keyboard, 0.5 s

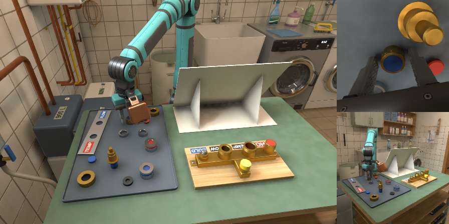R -165 535 707, 0 100 0, 89 0 45, 48. Base. Camera 1392, 0 58 82, 100 0 0

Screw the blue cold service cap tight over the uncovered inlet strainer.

> d4 r3 s3 x31
